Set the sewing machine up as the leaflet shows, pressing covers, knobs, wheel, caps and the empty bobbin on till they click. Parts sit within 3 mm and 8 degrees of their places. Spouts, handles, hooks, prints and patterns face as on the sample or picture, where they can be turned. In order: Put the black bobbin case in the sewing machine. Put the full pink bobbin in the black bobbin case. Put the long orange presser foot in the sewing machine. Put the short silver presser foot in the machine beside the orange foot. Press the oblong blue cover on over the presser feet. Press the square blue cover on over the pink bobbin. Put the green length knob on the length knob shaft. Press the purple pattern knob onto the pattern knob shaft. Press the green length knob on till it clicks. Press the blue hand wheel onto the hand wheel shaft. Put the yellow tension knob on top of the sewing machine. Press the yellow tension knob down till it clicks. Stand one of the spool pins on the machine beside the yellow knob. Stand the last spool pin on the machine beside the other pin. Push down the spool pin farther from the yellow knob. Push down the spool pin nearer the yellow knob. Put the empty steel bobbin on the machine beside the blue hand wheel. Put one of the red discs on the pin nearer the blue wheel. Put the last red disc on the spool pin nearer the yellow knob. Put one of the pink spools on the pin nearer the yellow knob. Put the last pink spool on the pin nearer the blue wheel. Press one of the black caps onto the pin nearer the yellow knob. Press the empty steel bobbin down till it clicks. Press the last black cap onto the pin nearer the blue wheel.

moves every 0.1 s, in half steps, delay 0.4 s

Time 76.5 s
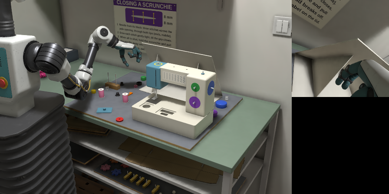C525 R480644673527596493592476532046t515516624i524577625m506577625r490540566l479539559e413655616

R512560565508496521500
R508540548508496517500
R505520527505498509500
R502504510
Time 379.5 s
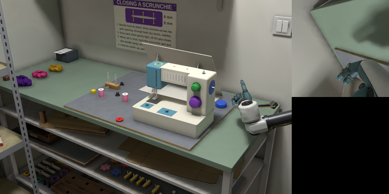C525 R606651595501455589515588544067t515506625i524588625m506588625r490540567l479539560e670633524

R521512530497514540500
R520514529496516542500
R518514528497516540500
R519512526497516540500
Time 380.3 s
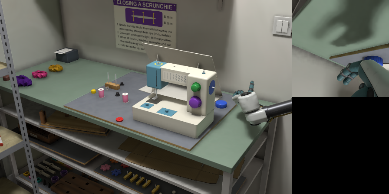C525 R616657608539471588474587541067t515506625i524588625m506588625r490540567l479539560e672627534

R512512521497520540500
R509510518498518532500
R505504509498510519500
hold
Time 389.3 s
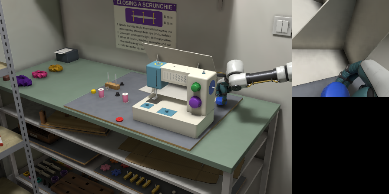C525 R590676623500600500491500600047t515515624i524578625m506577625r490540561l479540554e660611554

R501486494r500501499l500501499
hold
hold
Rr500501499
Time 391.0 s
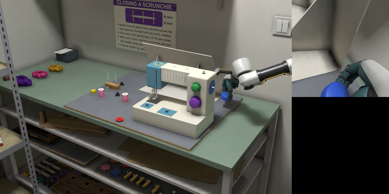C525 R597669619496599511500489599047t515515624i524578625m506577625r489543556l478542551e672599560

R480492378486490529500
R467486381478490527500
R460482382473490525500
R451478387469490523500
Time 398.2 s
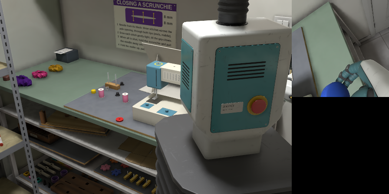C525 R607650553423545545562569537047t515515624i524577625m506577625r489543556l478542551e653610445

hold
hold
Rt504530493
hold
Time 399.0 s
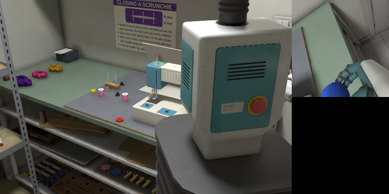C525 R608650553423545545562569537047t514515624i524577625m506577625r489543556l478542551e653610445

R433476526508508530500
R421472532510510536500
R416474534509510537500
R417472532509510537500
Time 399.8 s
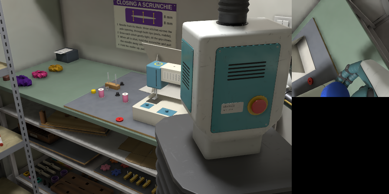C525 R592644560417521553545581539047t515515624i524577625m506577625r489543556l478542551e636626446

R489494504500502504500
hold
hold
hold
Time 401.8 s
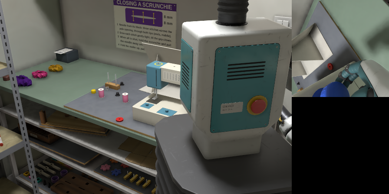C525 R578639566419500558529587540047t516515624i524577625m506576625r489543556l478542551e619636449

hold
hold
hold
hold
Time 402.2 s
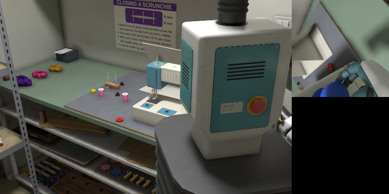C525 R578639566419500558529587540047t516515624i524577625m506576625r489543556l478542551e619636449

hold
hold
hold
hold
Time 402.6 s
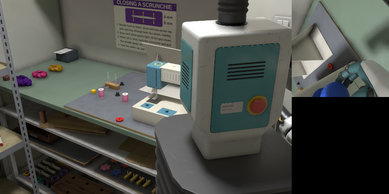C525 R578639566419500558529587540047t516515624i524577625m506576625r489543556l478542551e619636449

hold
hold
hold
hold
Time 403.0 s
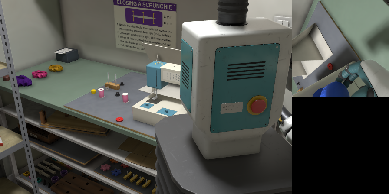C525 R578639566419500558529587540047t516515624i524577625m506576625r489543556l478542551e619636449

hold
hold
hold
hold
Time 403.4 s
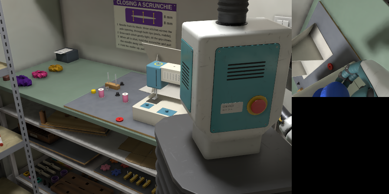C525 R578639566419500558529587540047t516515624i524577625m506576625r489543556l478542551e619636449

R482498509502496501500
R468500521502494501500t502531492i497483497
R461500526502494501500
R467500522502496501500
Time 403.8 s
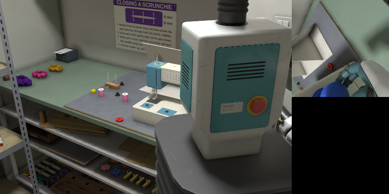C525 R578639566419500558529587540047t516515624i524577625m506576625r489543556l478542551e619636449

R474498519
R475498515
R476496513
R477496511
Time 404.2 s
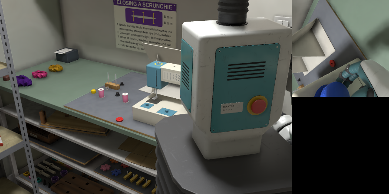C525 R573639569417499556527587542047t516515624i523578625m506577625r489543556l478542551e613637452

R479496512
hold
Rt501531492i499483497m500486497
hold
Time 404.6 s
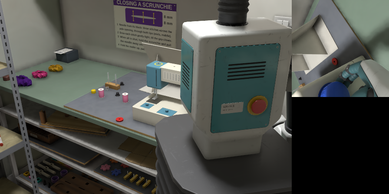C525 R570639571417498555526587542047t516515624i523577625m506576625r489543556l478542551e607639455

hold
hold
R493498501
R498498499
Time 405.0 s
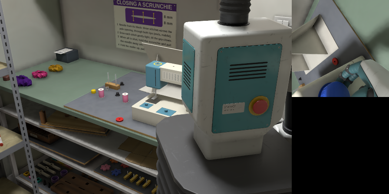C525 R570639572417499555527587542047t516515624i524577625m506576625r489543556l478542551e604639456

R500498496
R503498495
hold
Rt499531493
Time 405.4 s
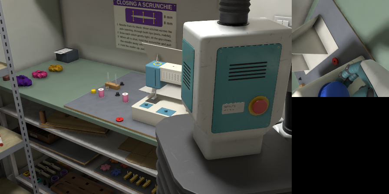C525 R570639572417499555527587542047t516515624i524577625m506576625r489543556l478542551e604639456

hold
hold
hold
hold
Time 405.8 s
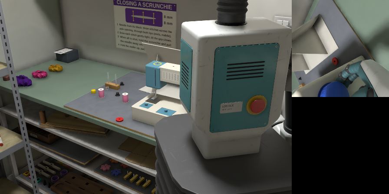C525 R570639572417499555526587542047t516515624i524577625m506576625r489543556l478542551e606639455

hold
hold
hold
hold
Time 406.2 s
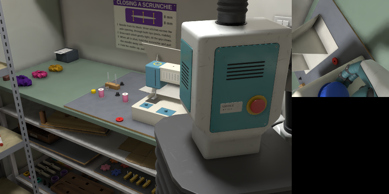C525 R570639572417498555526587542047t516515624i524577625m506576625r489543556l478542551e606639455

hold
hold
hold
hold
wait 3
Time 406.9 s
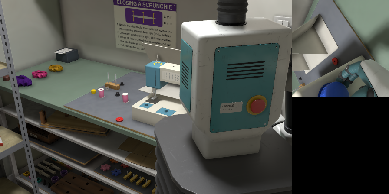C525 R570639572417498555526587542047t516515624i524577625m506576625r489543556l478542551e606639455

hold
hold
hold
hold
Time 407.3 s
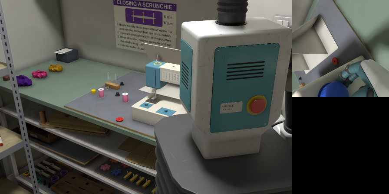C525 R570639572417498555526587542047t516515624i524577625m506576625r489543556l478542551e606639455

hold
hold
hold
hold
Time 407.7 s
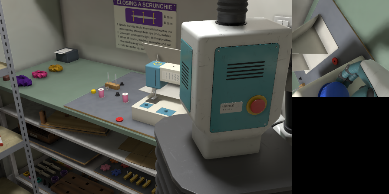C525 R570639572417498555526587542047t516515624i524577625m506576625r489543556l478542551e606639455

hold
hold
hold
hold
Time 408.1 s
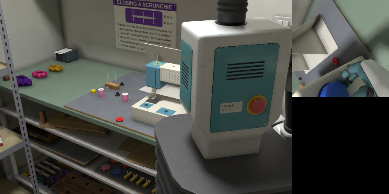C525 R570639572417498555526587542047t516515624i524577625m506576625r489543556l478542551e606639455

hold
hold
hold
Rt499527494i498486498m500488497
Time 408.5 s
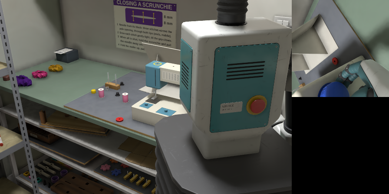C525 R570639572417498555526587542047t516515624i524577625m506576625r489543556l478542551e606639455

Rt499511499i499494500m500495499
Rt500499500i500501500m500501500
Rt500497500i500503500m500503500
Rt500496500i500505500m500505500
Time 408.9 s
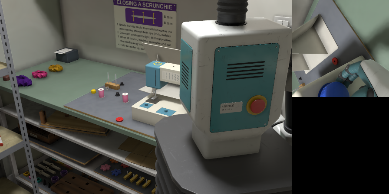C525 R570639572417498555526587542047t516515624i524577625m506576625r489543556l478542551e606639455

Rt499491500i500510500m500510500r500498504l500499502
Rt499493500i500507500m500508500r500499503l501497503
Rt500497500i500503500m500504500r500498507l501498505
R498496499r500500504l501499503
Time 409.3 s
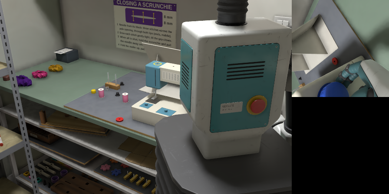C525 R570639572417498555526587542052t516512625i524580626m506579626r489543556l478542551e607639455

R511496492t500502500r500500504
R526498481498500499500t500503500i500498500m500496500r500499504l500500504
R543502478498498495500t500511500i500490500m500488500
R552506483494494489500t500511500i500489500m500488500
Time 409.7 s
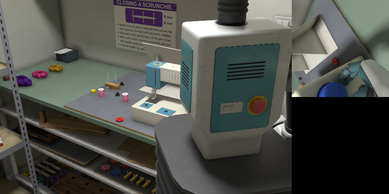C525 R570639571417498555526587542067t515505625i524587626m506587626r490541561l478539555e607639455

R563508497492492479500t500511500i500489500m500494500
R570506511489488471500t500503500m500496500l501500500
R577500520487486465500t500503500
R580490522485486462500i500498499m500497499
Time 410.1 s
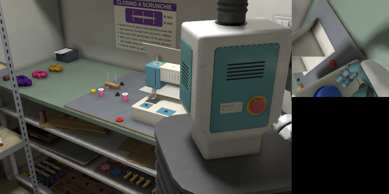C525 R576640568416500555528587542053t515512625i524581626m506579626r490540566l478539559e614637452

R582482518483488461500t500507499i499496499m500496499r500500499l500500498
R583474512482488463500t500502500i499500500m500499500r501500500l501500500
R584470504481490465500i500501500m500501500l500500501
R588466497481490465500r500500501l500500501
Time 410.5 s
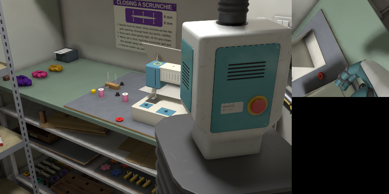C525 R590642570414520547540583538039t515519625i524573626m506573626r490540566l479539560e630629457

R587466488479492464500m500501500
R588466482478492463500
R586464476478494463500
R586464472478496463500
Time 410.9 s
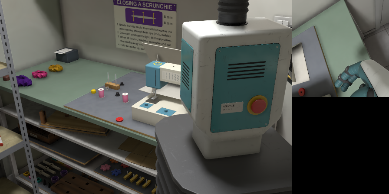C525 R606639572419545537557576532035t515522625i523572625m506572625r491540566l479539560e642619466

R585460465477498465500
R585460460477498465500
R585454456477500465500
R583454455475500464500
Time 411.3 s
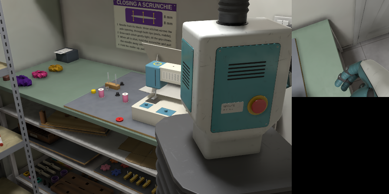C525 R624633568431568525572564525036t515521625i524572625m506573625r490540566l479539560e651607470

R577450452474502466500
R572450454475502468500
R558454461480502473500
R541464468485502480500
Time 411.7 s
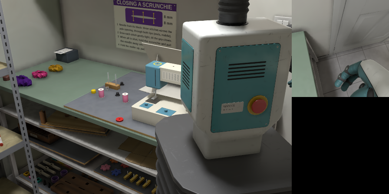C525 R641627560448585513585549517036t515521625i524572625m506573625r490540566l479539560e658596471

R522478482493500488500
R509490491496500494500
hold
hold
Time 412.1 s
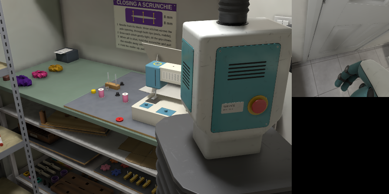C525 R655619551466594500594534509036t515521625i524572625m506573625r490540566l479539560e662586471

hold
hold
hold
B502502501
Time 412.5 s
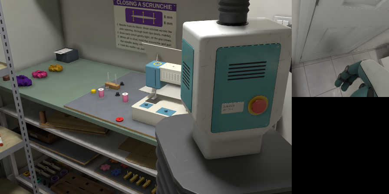C525 R658617549470595498595530508036t515521625i524572625m506573625r490540566l479539560e664583470

B507508502
B514516504
B522526507
B529534510
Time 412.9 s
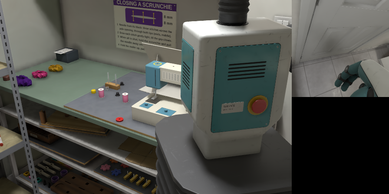C525 R658617549470595498595530508036t515521625i524572625m506573625r490540566l479539560e664584470

B535541512
B540546513
B544551514
B546553515
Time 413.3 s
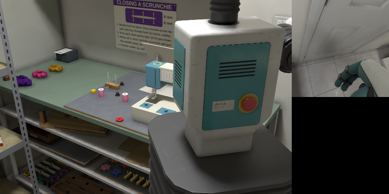C525 R645617557469595498595531510036t515521625i524572625m506573625r490540566l479539560e652584479

B546554515
B545553515
B542550514
B539546514
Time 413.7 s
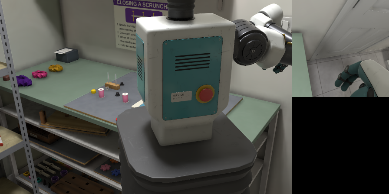C525 R617617575470595496594530514036t515521625i524572625m506573625r490540566l479539560e627584496

R502496496 B535541512
B530534510
B522525507
B514517505
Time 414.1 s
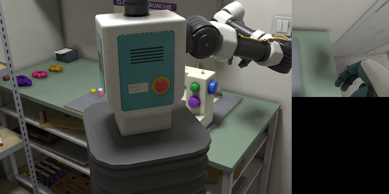C525 R590617590470595495594530517036t515521625i524572625m506573625r490540566l479539560e607584510

B507508502
B505504501
B509506502
B517513505
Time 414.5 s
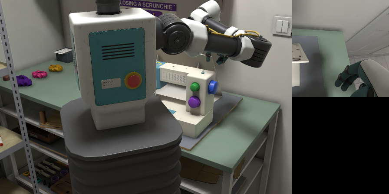C525 R570617601470595494593530520036t515521625i524572625m506573625r490540566l479539560e587582522

B525520508
B533526510
B540531511
B544534512
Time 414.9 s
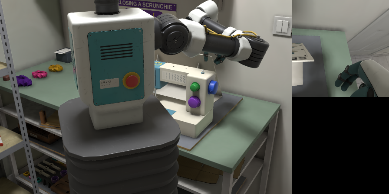C525 R569617602470595494593531520036t515521625i524572625m506573625r490540566l479539560e585583524

B548538514
B550540514
B551540515
B551540515
